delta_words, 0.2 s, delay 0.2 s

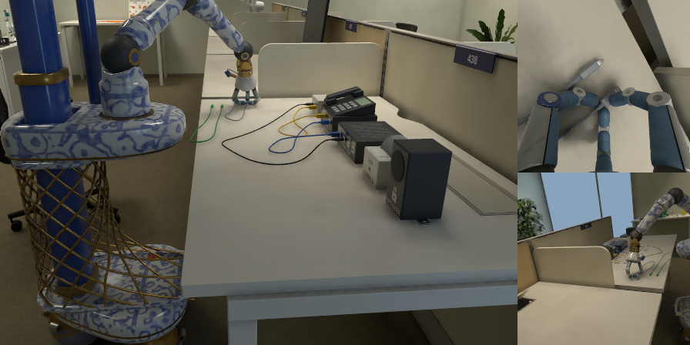R -47 440 1876, 4 90 44, 90 -22 38, 17, tips 0 -16 132, 15 9 133, -14 8 132. Base. Camera 1195, 0 37 93, 100 0 0

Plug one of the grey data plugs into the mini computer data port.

R left 1 down 2 near 1 tipaway 4 cw 1 close 14t500508500i493496500m507495500 B500500500
